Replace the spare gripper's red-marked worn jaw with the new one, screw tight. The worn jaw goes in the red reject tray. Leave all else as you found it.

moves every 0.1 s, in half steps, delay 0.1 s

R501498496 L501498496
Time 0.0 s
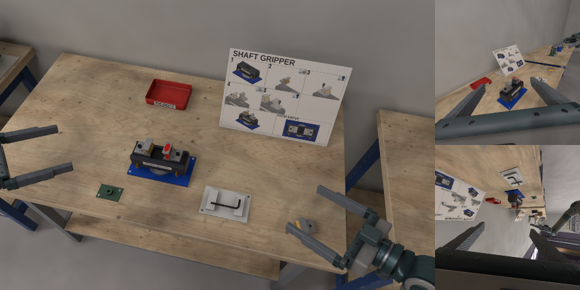C556 R557665316428524565432491427128e613723232 L405662354582527550553497415128e350711268

B500504498
B499513494
B498527489
L494500500 B497539484
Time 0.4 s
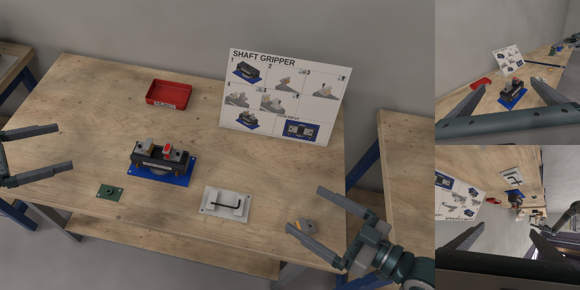C556 R556666315428524565431490428128e611723232 L405662355583527549552497414128e349711270

B496550480
B496557477
R498498500 B496561475
B496562474
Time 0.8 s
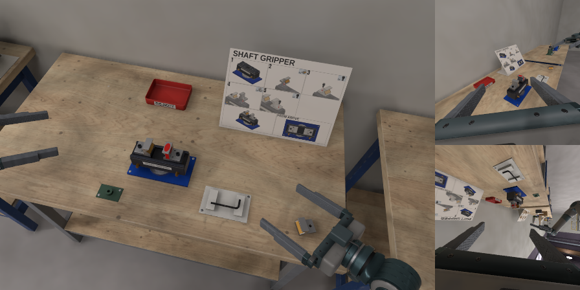C556 R541665317433524570427491433128e594723230 L393662367586527544546497411128e334711284

B496561475
B497556477
B497548480
B498537484
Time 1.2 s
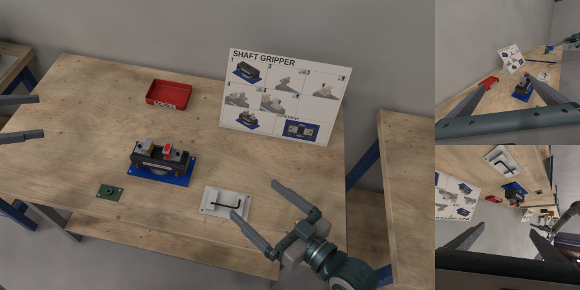C556 R525665321438525575422491438128e571723230 L381662381589527537539496408128e316711303

B498525489
B499511495
hold
hold
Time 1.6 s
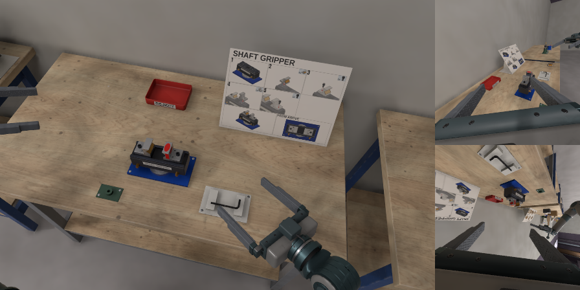C556 R520665323440525576420491440128e561723230 L378662386590527535537497407128e309711312

hold
hold
hold
hold
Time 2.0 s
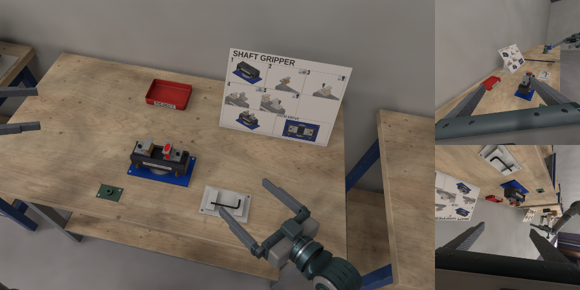C556 R520665322440524576420490440128e562723230 L378662386590527535537497407128e309711312

hold
hold
hold
hold
E499500
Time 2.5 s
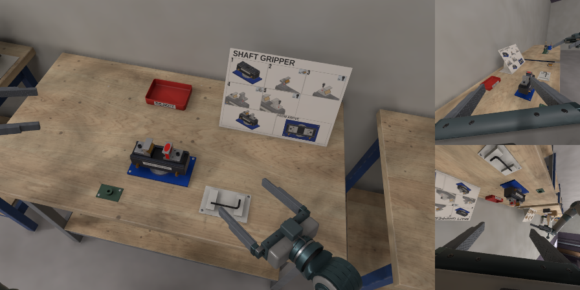C556 R520665322440524576420491440128e562723230 L378662386590527535537497407128e309711312

E486498
E459494
E428489
E406486
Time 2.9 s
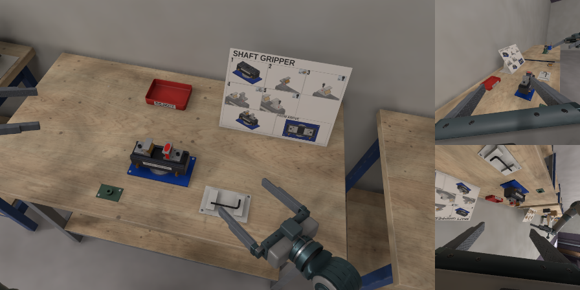C556 R520665322440524576420491440128e562723230 L378662386590527535537497407128e309711312

E405486
E425489
hold
hold
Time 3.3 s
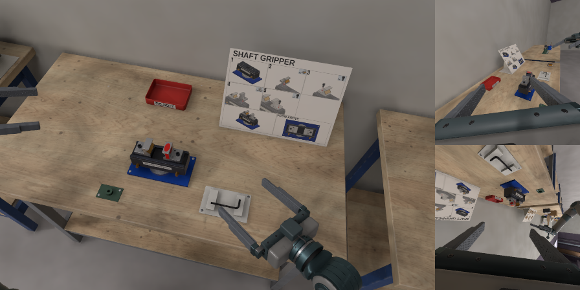C556 R520665322440524576420491440128e562723230 L378662386590527535537497407128e309711312

hold
hold
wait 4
R498500501498498501500
R495504504493494503500
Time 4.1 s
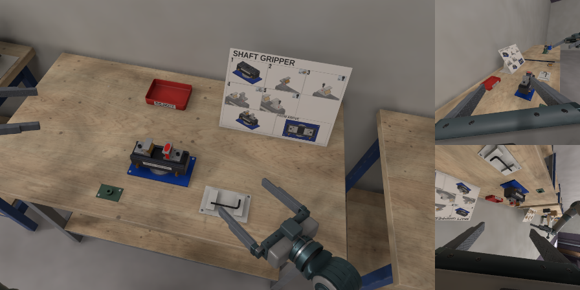C556 R520665322440524576420490440128e562723230 L378662386590527535537497407128e309711312

R490510511487490506500
R484514518481486506500e510478524
R479520522475482509500e515468530
R476526526467480510500e520460535
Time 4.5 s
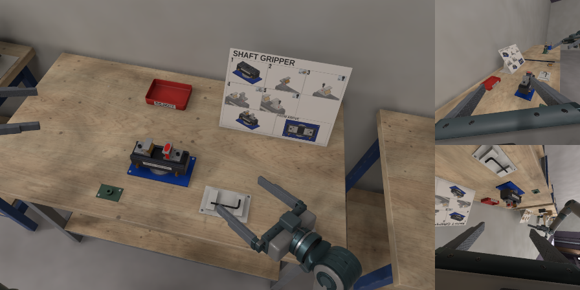C556 R518667325435528570425483437128e562721233 L378662386590527535537497407128e309711312

R475530528461476511500e521452543
R473532529455476511500e522444549
R475532528450474511500e523436553
R481532526446476511500e523430553
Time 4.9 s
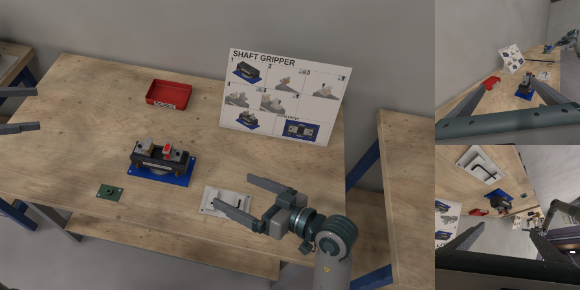C556 R514672330424537553435464433128e566714239 L378662386590527535537497407128e309711312

R489530525443476510500e523422553
R496528521441480510500e522418551
R504522520440482509500e522412549
R516518517440488509500e520412546
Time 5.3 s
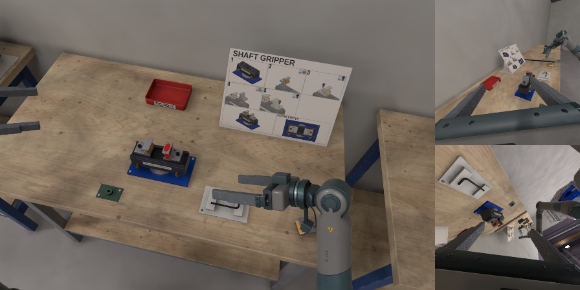C556 R512678335415545528448439441128e570702248 L378662386590527535537497407128e309711312

R527510517441492506500e517408545
R535504515443496505500e515408539
R543496514448500505500e513410536
R549490511452504506500e511416530
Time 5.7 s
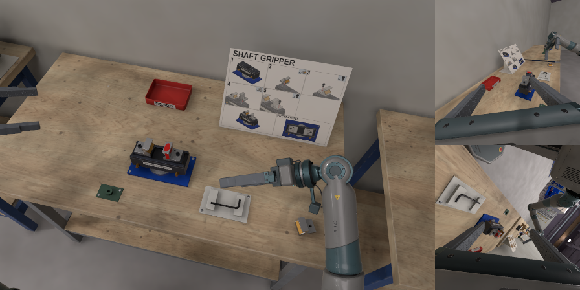C556 R516680338412547508454419462128e573687255 L378662386590527535537497407128e309711311

R553484512456506504500e508420523
R552480510462508503500e506426519
R552478508469510503500e504436520
R547478508475510502500e502446514
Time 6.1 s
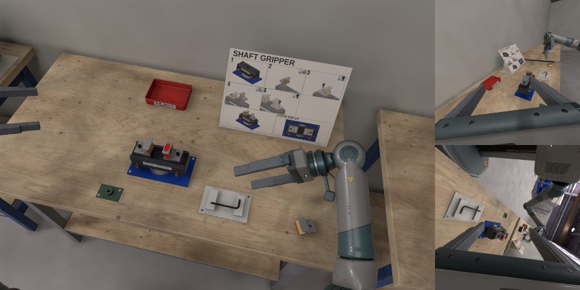C556 R524678340410544499457411485128e575674259 L378662386590527535537497407128e309711311

R541480504481508502500e501454513
R532484503485508500500e500466509
R522488499e501474506
R513492499
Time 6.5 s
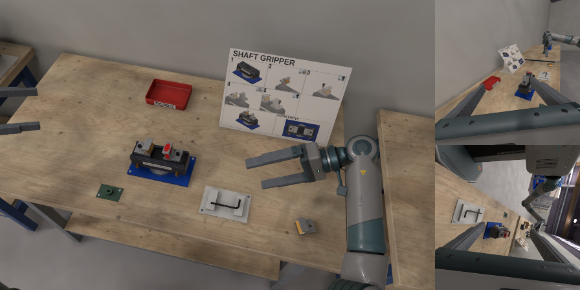C556 R531675341410543498457410498128e575666261 L378662386590527535537497407128e309711311

R505496498498502501500
hold
R501498497500500500500
hold
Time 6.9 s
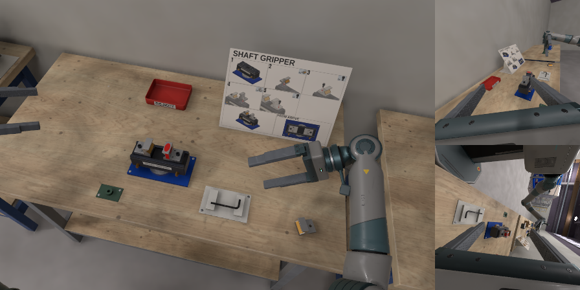C556 R532674342410543499457410500128e576665261 L378662386590527535537497407128e309711311

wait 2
L503498497
L508498499
L515500500499502498500
L522500501499504498500e508502514
L531502502497506499500e512502519
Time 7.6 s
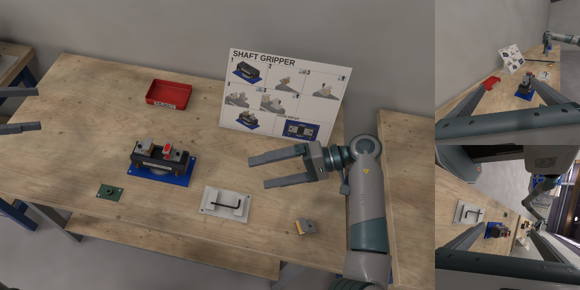C556 R532674341410543499457410499128e576664261 L379662386590527535537497407128e309711312

L540502502497506499500e517502523
L549502502497508497500e520502526
L558504503497508497500e524504529
L565504504497510497500e528504534
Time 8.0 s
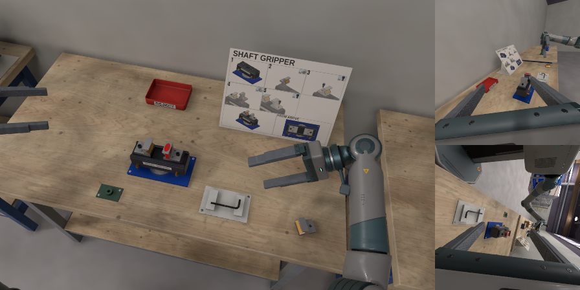C556 R532674342410543499457410499128e576664261 L385663387591526531533495406128e312711315

L573504503495510498500e529502537
L581502501495512498500e533500540
L589502498495514498500e536500543
L596500495495514498500e540498546
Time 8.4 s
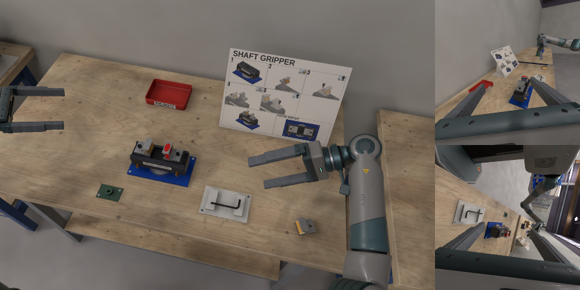C556 R532674342410543499457410499128e576664261 L397664388593526525528491404128e316712320

L603500492496516500500e541496550
L608498488496516500500e545494552
L613498483496518502500
L617498479496518502500
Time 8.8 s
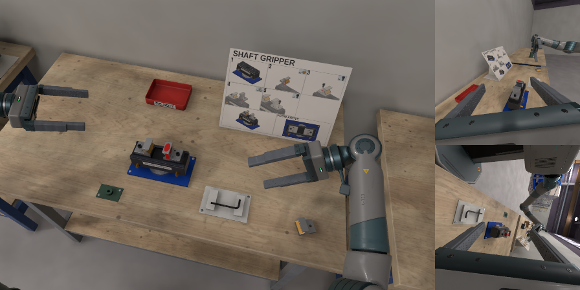C556 R532674342410543499457410499128e576664261 L413664387595526515519488403128e323711328

L621498473496520502500
L625498467497520503500
L625496462498520505500e556476558
L625498456501520506500e554468559
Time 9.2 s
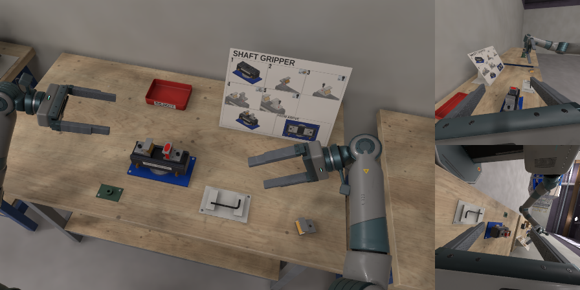C556 R532674342410543499457410499128e576664261 L433665383596528504508486401128e331709337

L623498451501520508500e554464557
L620502445501520508500e555462557
L617504442500518511500e557458556
L611508438501518513500e556454554
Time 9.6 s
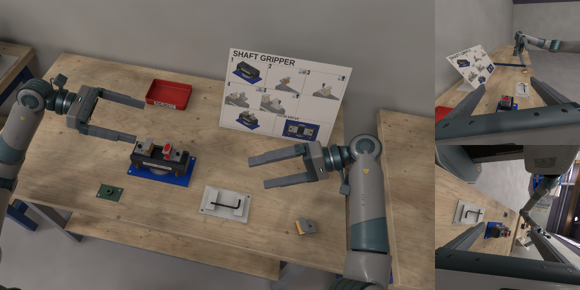C556 R532674342410543499457410499128e576664261 L453665376594532493497486401128e340703346

L605510436504518514500e556448552
L598514435505518515500e555444550
L592518436505516515500e553442547
L584522437505514517500e550438544
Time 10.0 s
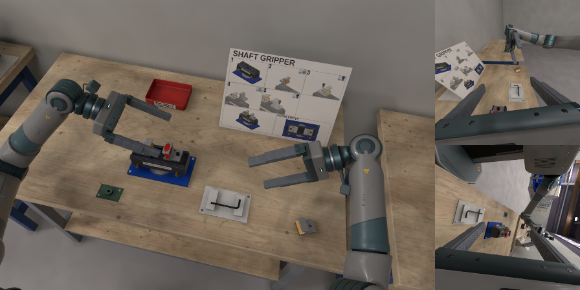C556 R532674342410543499457410499128e576664261 L471667366590540484488487402128e349695355

L576528438507514516500e545438539
L567530442508512518500e542436536
L557534445508512518500e540434533
L548536451509510520500e537434530
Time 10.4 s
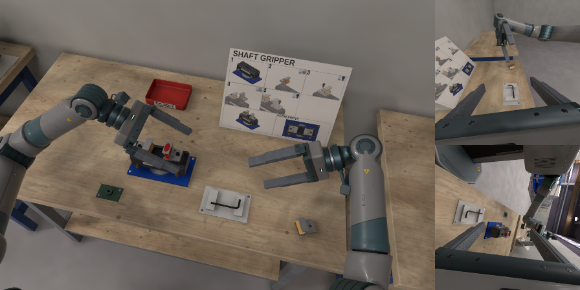C556 R532674341410543499457410499128e576664261 L484671356584549478481489402128e356684362

L540540456511508519500e535434526
L533540461511506519500e532434523
L525542467510506518500e526436519
L518540472510504518500e527436517
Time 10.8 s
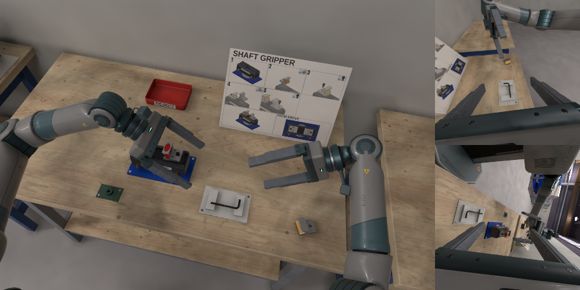C556 R532674341410543499457410499128e576664261 L491678349577559477477492403128e362673366

L513542479510504518500e523440514
L508538483510502518500e523442512
L503538488509502516500e519448509
L500534491508500514500e514450507
